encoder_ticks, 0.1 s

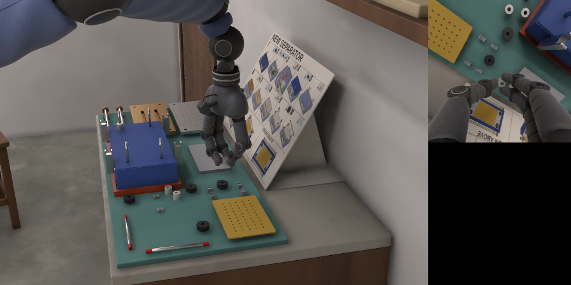R joints 118 22 -118 95 -72 25 36, 811 -86 69, -1 0 -100, -55 83 1, 2, tips 0 -13 176, 15 12 178, -15 10 178. Torso joints 526. Base. Camera 577 -1287 650, 15 90 -41, 98 -18 -2
3396,2303,706,3126,1234,2330,2461,2,0,-13,176,15,12,178,-15,10,178,526,0,0,2048

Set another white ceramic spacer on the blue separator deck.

3406,2288,739,3160,1227,2341,2506,0,0,-10,175,15,8,176,-15,10,178,525,0,0,2048
